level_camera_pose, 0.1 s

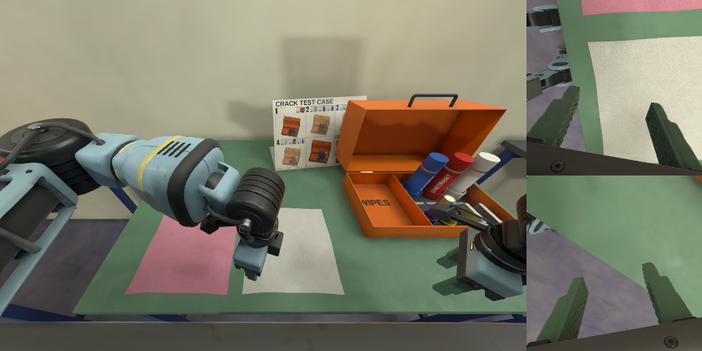R 375 402 118, 0 100 2, 66 -2 76, 55. L -11 404 154, -1 100 0, 30 0 95, 66. Base. Head 0 44. Camera 548, 0 70 72, 100 0 0
R594600280500600502566498576055 L497601289499600500530500595066 B500500500 E500500

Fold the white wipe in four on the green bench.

R586603283499600502555499583055 L496603288499600500525500597062
